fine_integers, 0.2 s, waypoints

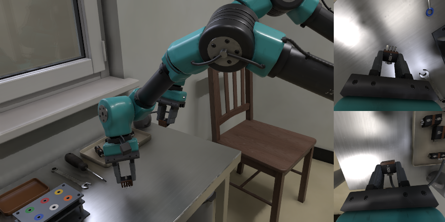R 692 129 885, 9 34 -94, 99 -8 6, 31. L 696 375 809, -28 26 -93, 81 59 -8, 31. Camera 267 917 1313, 43 -81 -41, -89 -46 -3
69223,12880,88490,-21351,-19915,-4412,3108,69586,37486,80878,-12740,-24517,-1463,3077

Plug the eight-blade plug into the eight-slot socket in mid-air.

69240,13240,88390,-21352,-19915,-4412,0,69633,36147,82005,-17260,-22262,59,0
